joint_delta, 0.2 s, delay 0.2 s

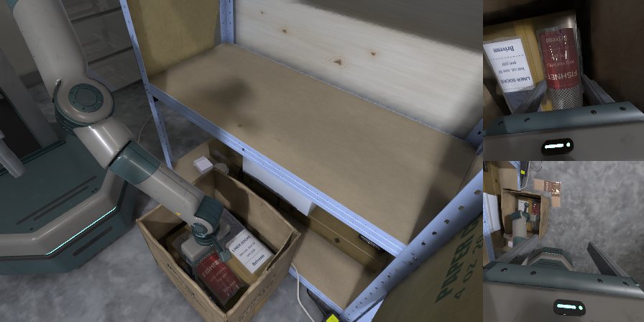R joints 103 20 -88 82 101 -97 63, 656 -71 780, 0 0 -100, 0 -100 0, 128. L joints 52 -18 95 36 103 55 152, 643 198 167, -4 -6 -100, -4 -100 6, 90. Torso joints 384. Camera 946 17 979, -46 50 -73, 74 68 0

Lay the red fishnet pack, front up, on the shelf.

L523484516561519535445493
